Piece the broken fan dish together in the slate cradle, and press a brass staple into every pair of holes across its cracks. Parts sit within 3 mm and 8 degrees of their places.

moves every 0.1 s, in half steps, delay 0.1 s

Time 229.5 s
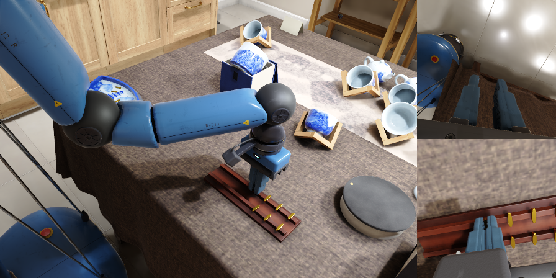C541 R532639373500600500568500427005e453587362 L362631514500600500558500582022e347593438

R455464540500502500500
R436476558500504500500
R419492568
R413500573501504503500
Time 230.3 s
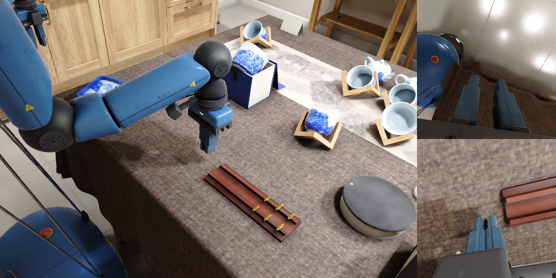C541 R502635399500600500565499424005e433592364 L362631514500600500558500582022e347593438

R413500576
R414500574500504500500
R414500574500504500500
R416502576502504501500
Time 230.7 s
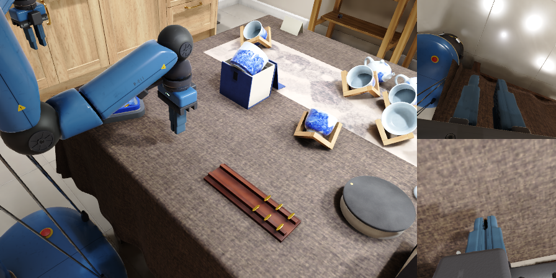C541 R483634415501600499563499422005e426593363 L362631514500600500558500582022e347593438

R416500576502504501500
R414500574502504501500
R413500576502504501500
R415500577501504503500
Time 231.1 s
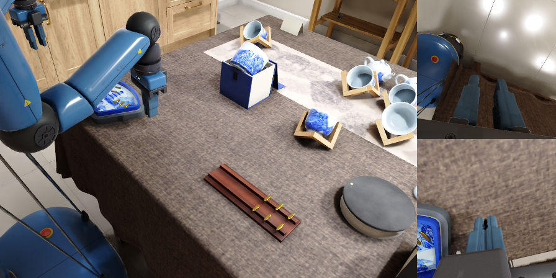C541 R464635431501600499561499420005e424593364 L362631514500600500558500582022e347593438

R415500577501504503500
R416500576
R413500576502504501500
R413504576
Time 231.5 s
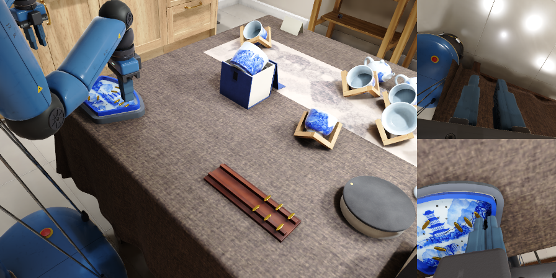C541 R446635448500600499559499419005e424592372 L362631514500600500558500582022e347593438

R416508576502504501500
R428510565
R446512550502502501500
R471508528
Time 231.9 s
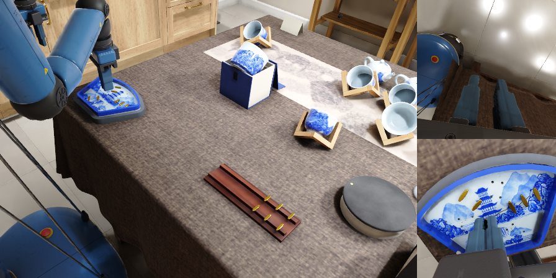C541 R428637464500600499556499417005e421589385 L362631514500600500558500582022e347593438

hold
hold
R500500500
hold
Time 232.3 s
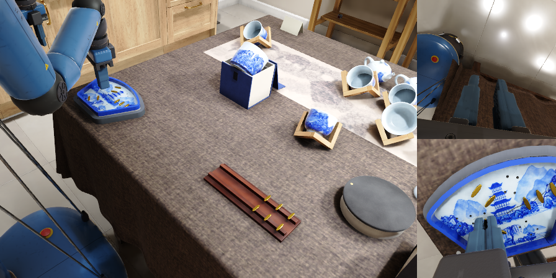C541 R426637465500600500556500417005e421589386 L362631514500600500558500582022e347593438

hold
hold
hold
R502506501500496500500
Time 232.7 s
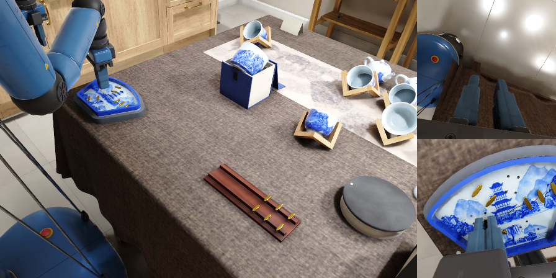C541 R426637465500600500556500417005e421589386 L362631514500600500558500582022e347593438

R502514501500492500500
R500518500
R500516500500498500500
R500512500
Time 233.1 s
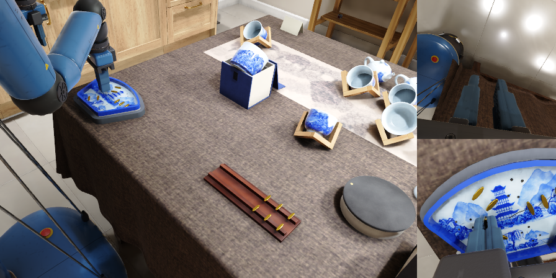C541 R426640465500600500559500419005e421589386 L362631514500600500558500582022e347593438

R500510500
hold
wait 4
R500500500500500500510
R500500500500500500504
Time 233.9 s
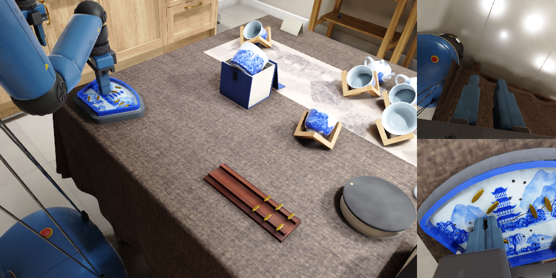C541 R426642465500600500559500419005e421589386 L362631514500600500558500582022e347593438

hold
hold
hold
hold
hold
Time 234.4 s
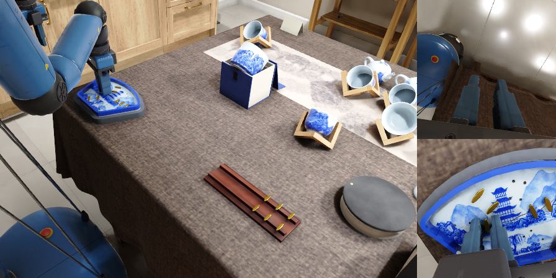C541 R426642465500600500559500420015e421589386 L362631514500600500558500582022e347593438

hold
hold
R500492500
R500486500500500500492
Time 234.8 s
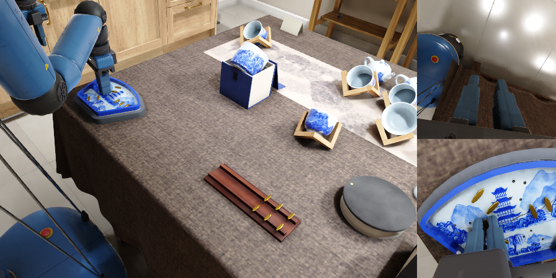C541 R426642465500600500559500420008e421589386 L362631514500600500558500582022e347593438

R500490500
hold
R498502499
R498508499
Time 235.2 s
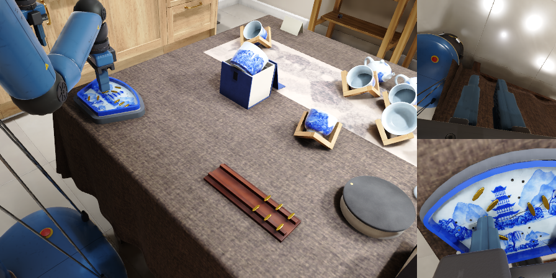C541 R426641465500600500559500419000e421588386 L362631514500600500558500582022e347593438

R500516500
R501522498
R501524498
R501530498
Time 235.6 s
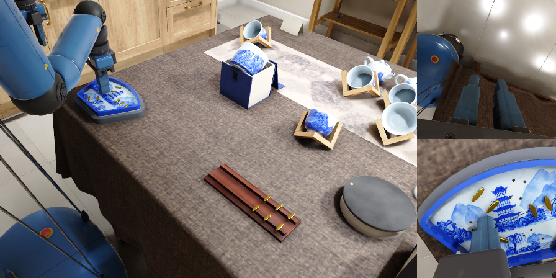C541 R426642465500600500559500419000e421588386 L362631513500600500558500582022e347593438

R501532498
hold
R501532498
hold
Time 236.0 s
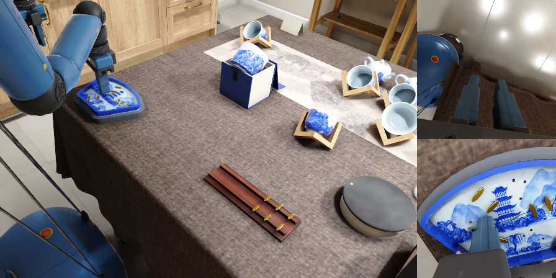C541 R426642465500600500559500419000e421588386 L361631513500600500558500582022e347593438

R501530498
R501522498
R501512498
R501498498
R500480500
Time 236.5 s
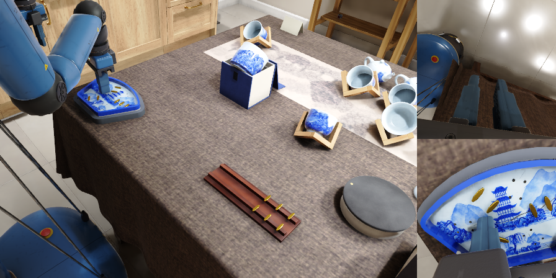C541 R426642465500600499559500420000e421589386 L362631514500600500558500582022e347593438

R500462500
R503458495500500500515
R522472476
R544486458500498500500
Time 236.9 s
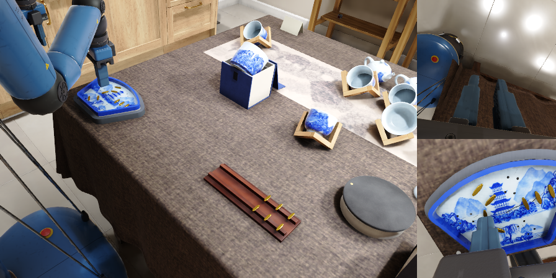C541 R427635464500600500559500420000e421589386 L362631514500600500558500582022e347593438

R565496438
R579500421500498500500
R584502414500496500500
R584500414
